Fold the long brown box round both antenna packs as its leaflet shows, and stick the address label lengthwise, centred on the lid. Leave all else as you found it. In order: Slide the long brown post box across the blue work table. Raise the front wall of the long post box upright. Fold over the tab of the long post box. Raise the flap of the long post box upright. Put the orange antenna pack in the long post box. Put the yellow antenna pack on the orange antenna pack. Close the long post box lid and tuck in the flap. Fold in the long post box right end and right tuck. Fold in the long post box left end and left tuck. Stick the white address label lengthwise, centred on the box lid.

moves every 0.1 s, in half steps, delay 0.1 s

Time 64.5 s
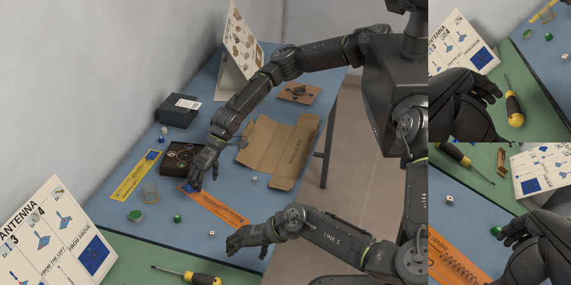C537 R489768556494600494433492426062t512503605i518577605m503576605r489577602l477578591e555706629 L516756476484599505595517474062t512498604i518423605m503423605r489423602l477422590e596700414

R501562502512500489500t500501500i500498500m500499500r500498500l500499500
R503572500512500489500t501505500
R503558500t500502500m500498500l500499500
R503544500t500503500i500499500r500498500l500499501
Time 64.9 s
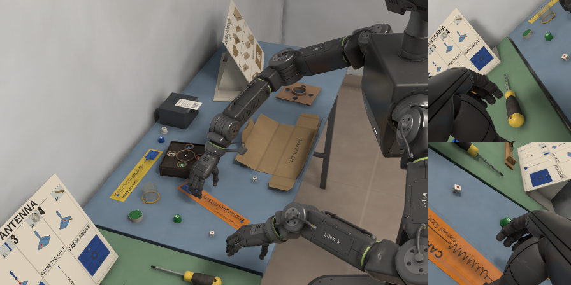C537 R489776556499600499433498426060t512504604i518575605m503576605r489576602l477577591e554708624 L516756476484599505595517474062t512498604i518423605m503423605r489423602l477422590e596700414

R504538502t500509500i500495500m500496500
R503524500t500499500i500499500m500499500l500498501
R501512502t500498500l500499500
hold
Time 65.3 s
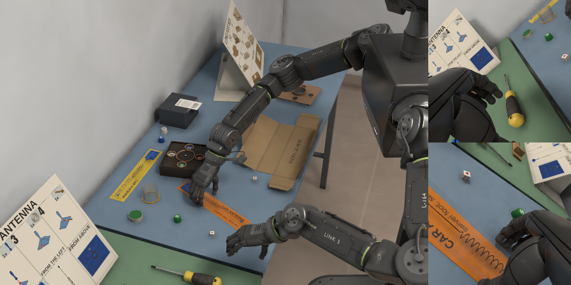C537 R489783556500600500433500426050t513510605i518572605m503573605r489574602l477576591e554711621 L516756476484599505595517474062t512498604i518423605m503423605r489423602l477422590e596700414

Rt500502500i500497500m500497500r500497500l500498500
Rt500509500i500491500m500491500r500491500l500492500
Rt500511500i500488500m500488500r500488500l500487500
Rt500511500i500488500m500488500r500488500l500488500
